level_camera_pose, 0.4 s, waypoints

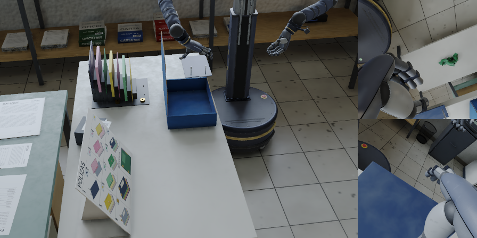R 74 1192 2041, 0 100 6, 99 -1 12, 96, tips 15 -36 106, 21 130 107, 4 130 108, -13 131 104, -30 124 84. L 480 1132 2019, -89 21 -41, -19 -98 -9, 24, tips 15 -28 124, 21 -66 125, 4 -66 125, -12 -67 122, -28 -69 109. Base. Camera 2046, -1 62 78, 100 2 0
R518798760500600506599499512096t500500500i500500500m500500500r500500500l500500500 L620783755411521459481402491024t500500500i500500500m500500500r500500500l500500500 B500500500

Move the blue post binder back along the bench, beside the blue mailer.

R518810760499600506599500511096t501500501i500499500l500501499
